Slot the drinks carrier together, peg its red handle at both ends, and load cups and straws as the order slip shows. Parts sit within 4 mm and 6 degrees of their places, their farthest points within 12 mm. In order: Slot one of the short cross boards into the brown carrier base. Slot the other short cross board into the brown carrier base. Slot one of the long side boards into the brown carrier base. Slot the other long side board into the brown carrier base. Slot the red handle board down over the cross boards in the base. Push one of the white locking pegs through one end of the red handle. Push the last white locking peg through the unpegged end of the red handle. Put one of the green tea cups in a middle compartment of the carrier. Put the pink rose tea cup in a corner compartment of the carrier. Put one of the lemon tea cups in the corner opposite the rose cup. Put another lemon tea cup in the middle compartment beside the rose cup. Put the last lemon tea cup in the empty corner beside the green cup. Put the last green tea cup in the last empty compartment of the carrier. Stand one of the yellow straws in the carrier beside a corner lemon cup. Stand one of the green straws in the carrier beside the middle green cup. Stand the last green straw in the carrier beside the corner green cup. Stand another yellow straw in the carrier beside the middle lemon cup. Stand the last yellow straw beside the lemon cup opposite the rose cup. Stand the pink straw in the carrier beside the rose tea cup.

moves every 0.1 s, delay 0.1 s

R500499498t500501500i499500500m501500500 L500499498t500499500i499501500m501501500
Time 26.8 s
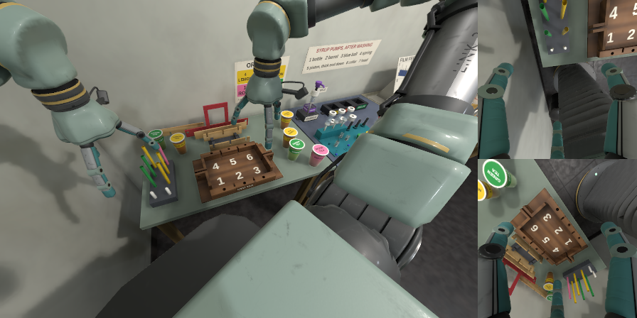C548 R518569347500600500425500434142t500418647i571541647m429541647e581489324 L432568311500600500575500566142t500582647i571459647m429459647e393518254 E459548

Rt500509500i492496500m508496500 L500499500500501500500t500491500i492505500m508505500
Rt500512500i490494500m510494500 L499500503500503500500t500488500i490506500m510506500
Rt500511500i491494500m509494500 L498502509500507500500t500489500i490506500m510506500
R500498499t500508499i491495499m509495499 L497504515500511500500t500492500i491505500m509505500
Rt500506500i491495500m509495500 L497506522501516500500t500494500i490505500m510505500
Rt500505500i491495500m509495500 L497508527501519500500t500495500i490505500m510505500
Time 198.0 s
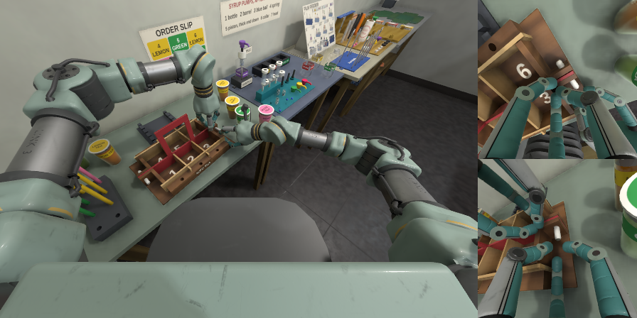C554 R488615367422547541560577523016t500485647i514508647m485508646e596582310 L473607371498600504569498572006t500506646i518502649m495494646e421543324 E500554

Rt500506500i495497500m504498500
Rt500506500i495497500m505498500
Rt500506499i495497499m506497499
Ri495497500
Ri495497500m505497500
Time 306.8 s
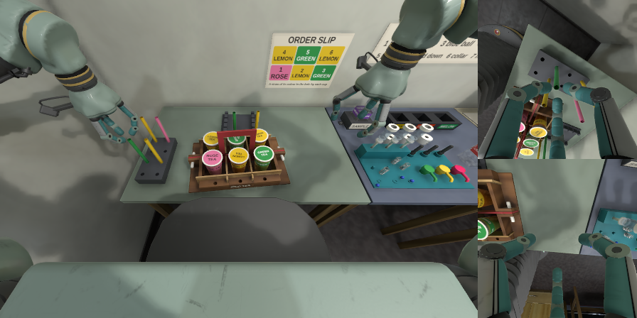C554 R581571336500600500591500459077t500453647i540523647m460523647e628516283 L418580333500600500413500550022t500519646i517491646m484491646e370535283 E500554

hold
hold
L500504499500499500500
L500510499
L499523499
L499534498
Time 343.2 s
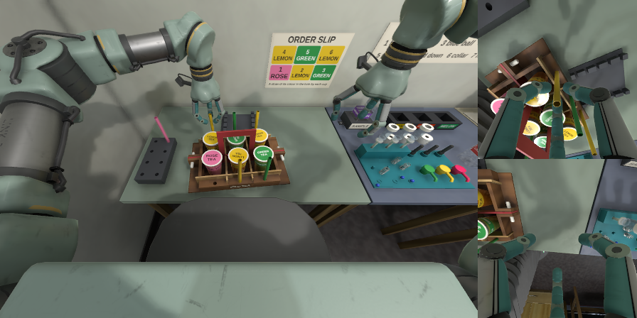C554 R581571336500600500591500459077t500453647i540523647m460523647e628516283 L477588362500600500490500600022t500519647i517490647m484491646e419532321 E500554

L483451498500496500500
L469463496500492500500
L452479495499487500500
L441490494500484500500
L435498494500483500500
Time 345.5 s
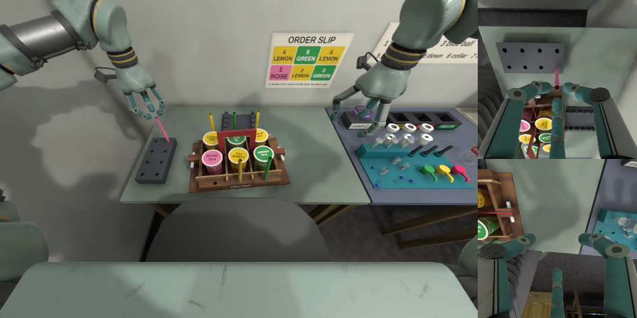C554 R581571336500600500591500459077t500453647i540523647m460523647e628516283 L431580359500600500450500586022t500519647i517490647m484491646e388528303 E500554

L501504499500499500500
L501511499
L501524499499499500500
L500534499
L499544498
L499548498
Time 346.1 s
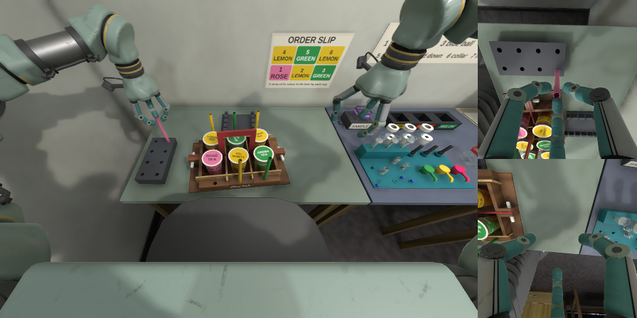C554 R581571336500600500591500459077t500453647i540523647m460523647e628516283 L431591359500600499449501586022t500519647i517490647m484491646e387534304 E500554

L500547498
L500542499t500495500i496502500m503502501
L500531499t500494500i495503500
L500520499t500494500m504502500
L500510499t500498499
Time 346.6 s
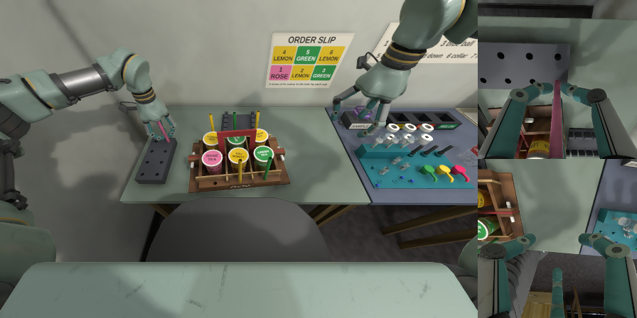C554 R581571336500600500591500459077t500453647i540523647m460523647e628516283 L431607359500600499449501586014t500514647i513492647m486492647e387544304 E500554

Lt500496498i495503497m506503497
Lt500499500i498501500m503502500
Lt500497499i496502498m503502498
Lt500497499i496503498m503502499
Lt500496498i495503497
Li496503498
L500497499m503502498
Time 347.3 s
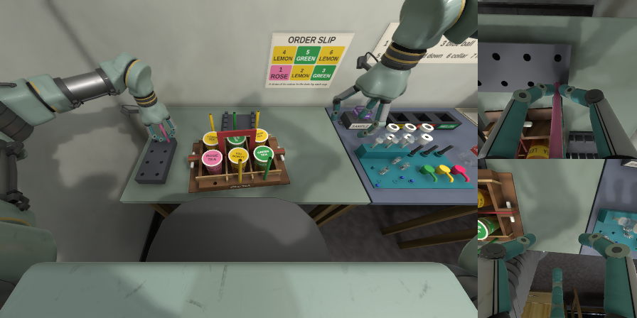C554 R581571336500600500591500459077t500453647i540523647m460523647e628516283 L431609359500600499449501586008t500511646i510494646m490494646e387544304 E500554

L500492499t500497499
L500486499
L500477499
L500470498
L503462494500499500500
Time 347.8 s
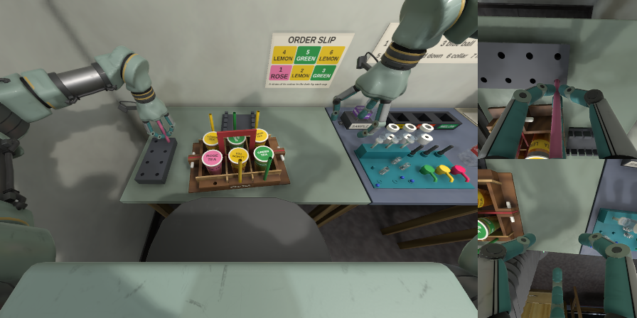C554 R581571336500600500591500459077t500453647i540523647m460523647e628516283 L431604359500600499449501586007t500511646i510494646m490494646e387542304 E500554

L507459486500496500500
L516466471500492500500
L523478457500488500500
L530489446500486500500
L533494442500484500500
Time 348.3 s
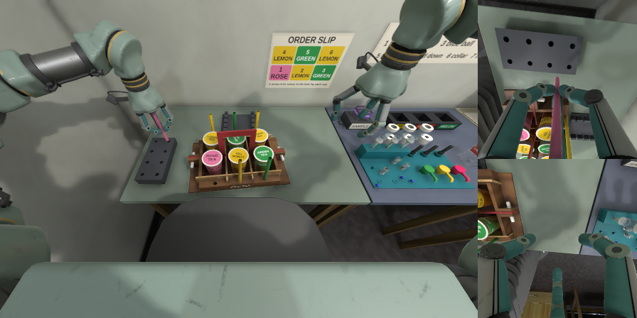C554 R581571336500600500591500459077t500453647i540523647m460523647e628516283 L437591349500600500441500581007t500511646i510494646m490494646e385535302 E500554

L536497441500483500500
L540498443500483500500
L544498446499483500500
L548497450499483500500
L553497456499483499500
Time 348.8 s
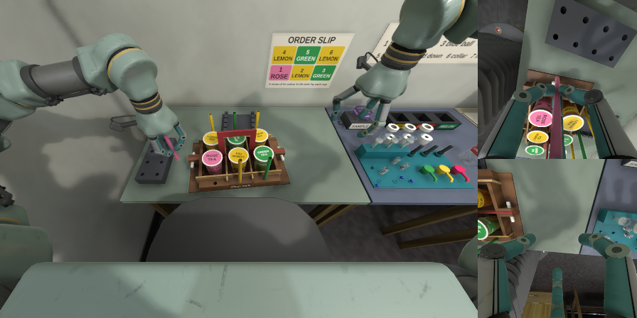C554 R581571336500600500591500459077t500453647i540523647m460523647e628516283 L453590326500600501424499564007t500511646i510494646m490494645e386537303 E500554

L556498462500483499500
L558499472500484499500
L555502480500486500500
L544513489499490500500
L529525493499493500500
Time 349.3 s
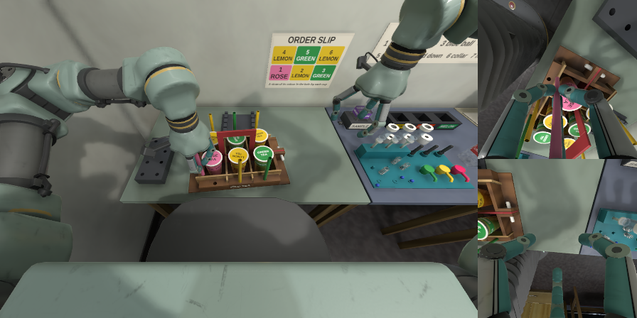C554 R581571336500600500591500459077t500453647i540523647m460523647e628516283 L476590313500600501411499546007t500511646i510494646m490494645e405541317 E500554

L514529497
L504525498i496502498m503501499
L500514499
hold
hold
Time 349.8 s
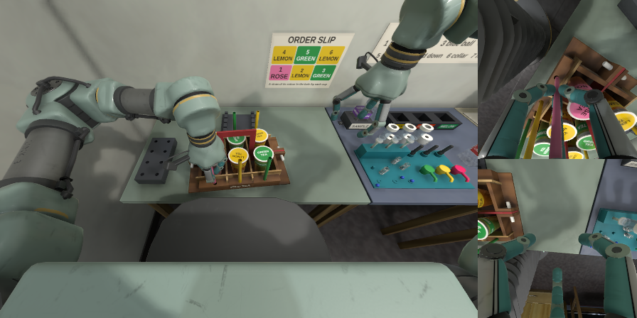C554 R581571336500600500591500459077t500453647i540523647m460523647e628516283 L482600312500600500409500542007t500511646i510494646m490494646e413549321 E500554

hold
hold
L499499499
hold
hold
L498499499
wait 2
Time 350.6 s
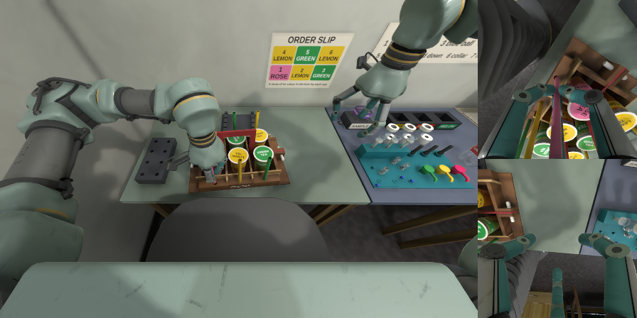C554 R581571336500600500591500459077t500453647i540523647m460523647e628516283 L481600312500600500409500542007t500511646i510494646m490494646e413549321 E500554

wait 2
L500500498
L501501498
L501502498
L500502498
L499502500
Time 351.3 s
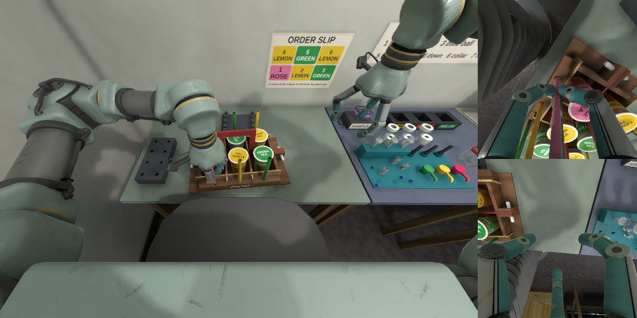C554 R581571336500600500591500459077t500453647i540523647m460523647e628516283 L482601311500600500409500542007t500511646i510494646m490494646e413549321 E500554

hold
L498500499
L498499497
L499499496
L501499497
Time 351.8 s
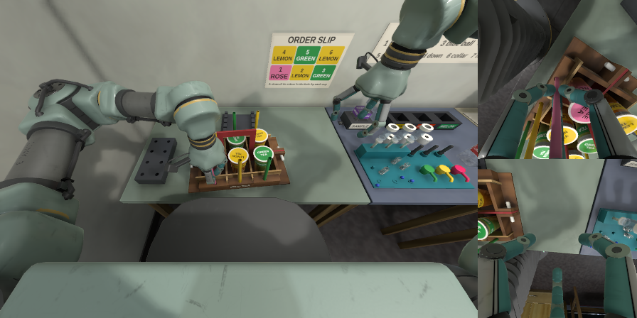C554 R581571336500600500591500459077t500453647i540523647m460523647e628516283 L481601311500600500409500542007t500511646i510494646m490494646e413550321 E500554

L502500499
L502500501
L500501501
L498501500
L497501499
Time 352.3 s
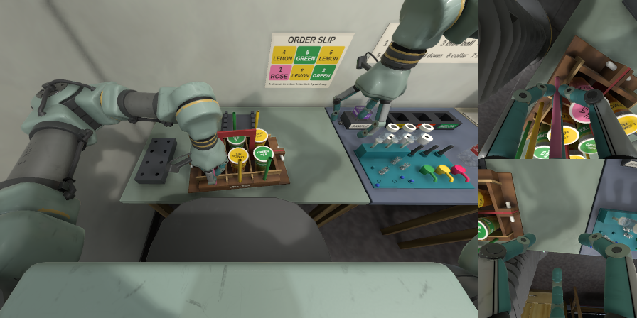C554 R581571336500600500591500459077t500453647i540523647m460523647e627516283 L482602311500600500409500542007t500511646i510494646m490494646e414550321 E500554

hold
hold
hold
L499504499
L499509499
L499513498
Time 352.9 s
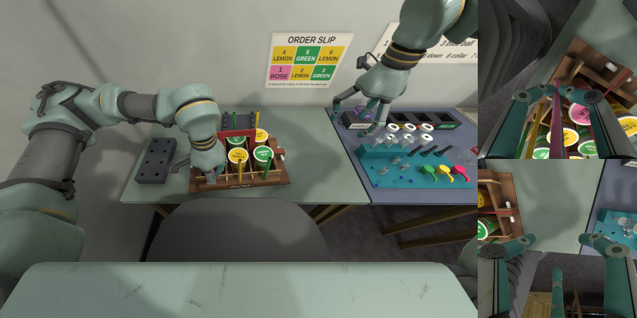C554 R581571336500600500591500459077t500453647i540523647m460523647e627516283 L482603311500600500409500542007t500511646i510494646m490494646e413550321 E500554

L500512499i498501499m502501499
Lt500499500i499500500m501500500
Lt500501500i501500500m499500500
L499499499t500502500i502499500m498499500
Lt500504500i503498500m497498500
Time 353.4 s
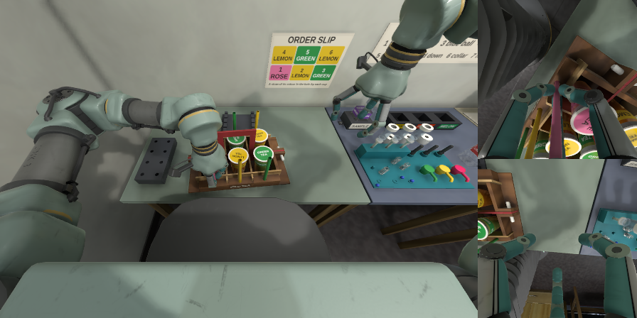C554 R581571336500600500591500459077t500453647i540523647m460523647e627516283 L482607311500600500409500542009t500512646i511493646m489493646e413553320 E500554

Lt500505500i504498500m496498500
Lt500506500i504498500m496498500
Li504498500
Lt500503500m498499500
hold
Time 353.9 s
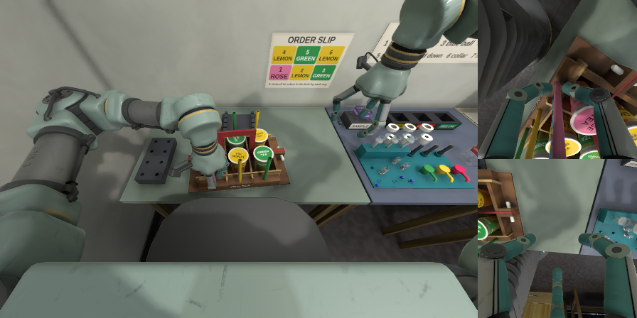C554 R581571336500600500591500459077t500453647i540523647m460523647e628516283 L482607311500600500409500542020t500518646i516491646m485491646e413553320 E500554

hold
hold
hold
hold
L499498499
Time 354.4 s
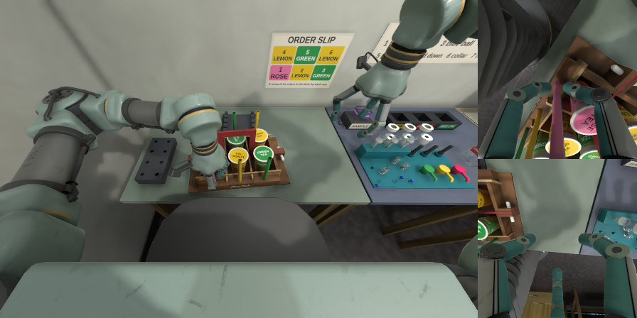C554 R581571336500600500591500459077t500453647i540523647m460523647e628516283 L482607311500600500409500542022t500519646i517490646m484491646e413553320 E500554

L499493499
L499486499
L500472499
L500460499
L500448499
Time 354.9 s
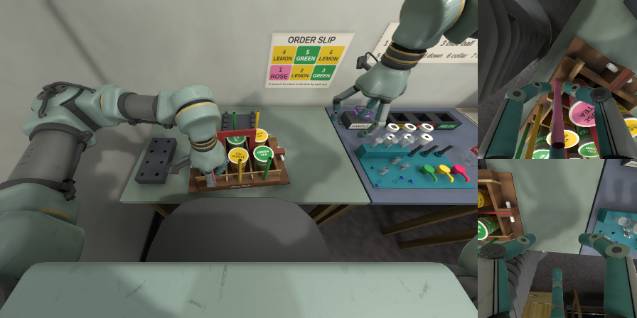C554 R581571336500600500591500459077t500453647i540523647m460523647e628516283 L482599311500600500409500542022t500519646i517490646m484491646e413548321 E500554

L499443499t500505500i504498500m495497500
L498439499t500513500i511494500m488493500
L494441501t500521500i518490500m481489500
L482451506500502500500t500523500i521488500m479488500
L468464512500504500500
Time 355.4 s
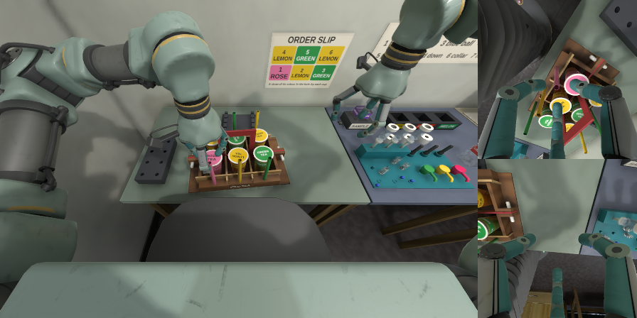C554 R581571336500600500591500459077t500453647i540523647m460523647e627516283 L480576312500600500409500542059t500539646i532482647m468481646e412531319 E500554

L454480518500506500500m491495500
L444491522500507500500
L439498524500508500500
L438499525500508500500
L438499525501508500500
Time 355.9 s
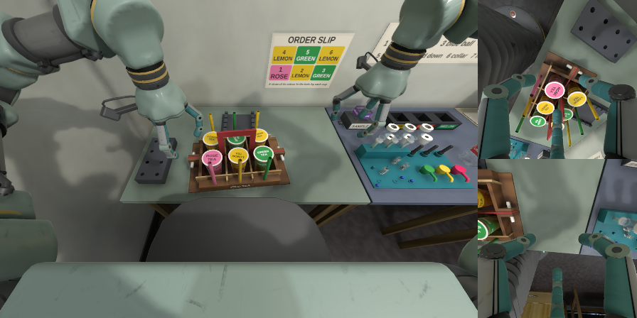C554 R581571336500600500591500459077t500453647i540523647m460523647e628516283 L461571320500600500413500550078t500547646i540477646m459476646e396527309 E500554

L438499525501508500500
L438500525501508500500
L439499524500508500500
L443499523500508501500
L449499520501507501500
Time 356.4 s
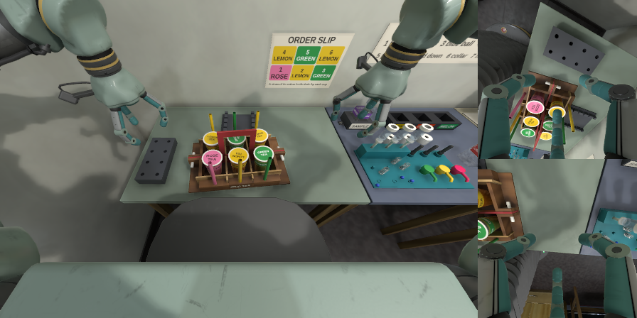C554 R581571336500600500591500459077t500453647i540523647m460523647e628516283 L436571331501600500420501559078t500547646i541477646m459476646e379527294 E500554

L461499515501505501500
L473499510501503501500
L486499505
L494499502500501500500
hold
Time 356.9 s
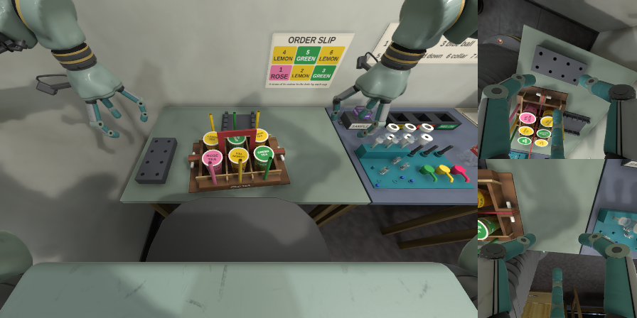C554 R581571336500600500591500459077t500453647i540523647m460523647e628516283 L422571337500600500423500564078t500547646i541477646m459476646e374527287 E500554

hold
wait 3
L502498498
hold
hold
hold
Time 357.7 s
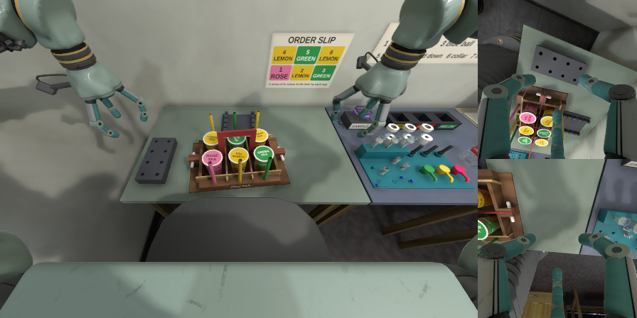C554 R581571336500600500591500459077t500453647i540523647m460523647e628516283 L422571337500600500423500564078t500547646i541477646m459476646e374527287 E500554

hold
hold
hold
hold
hold
